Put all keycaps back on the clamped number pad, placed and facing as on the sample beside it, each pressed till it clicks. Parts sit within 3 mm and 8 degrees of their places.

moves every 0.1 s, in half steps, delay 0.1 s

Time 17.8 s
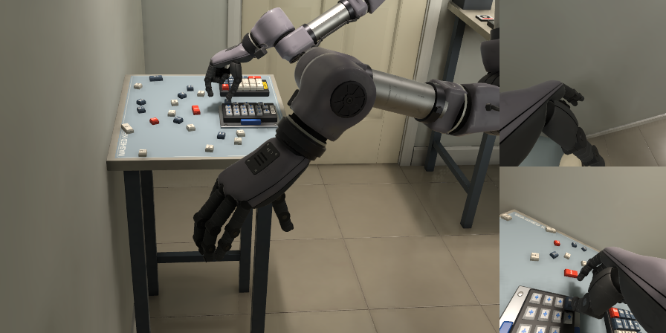C531 R488664613487599496403488522017t515524624i523570626m505544574r489540566l473538559e590585628 L505623411500600500594500535096t515512623i526395624m505394625r484394622l460398603e600592452

R504518500t500498501
Rt500497501
Rt500496501
R500514500t500495502
R498502501
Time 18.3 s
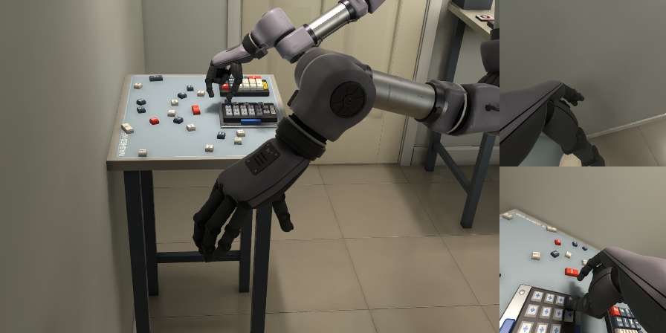C531 R488664613487599495403489522016t515526623i523570626m505544574r489540566l473538559e590585628 L505623411500600500594500535096t515512623i526395624m505394625r484394622l460398603e600592452

R493488504502504499500t500494502
R480480510505514488500
R467478519508528476500t500499500
R452486529505546479500t500502499
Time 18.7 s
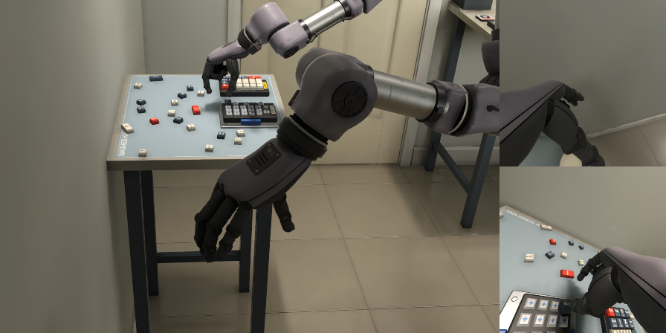C531 R486661615494600498405494529021t515520625i523570626m505544574r489540566l473538559e588586629 L505623411500600500594500535096t515512623i526395624m505394625r484394622l460398603e600592452

R442496541502560490500
R435508549501570497500
R434516550502572499500t500501500
R436526547502568499500
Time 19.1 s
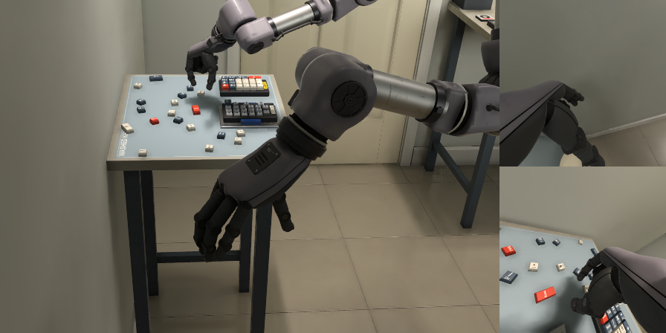C531 R474662624500600499427501568019t515523624i523570626m505544574r489540566l473538559e572593625 L505623411500600500594500535096t515512623i526395624m505394625r484394622l460398603e600592452

R443532543502562499500
R457530534502550499500
R473524521501532502500
R488516511501516502500
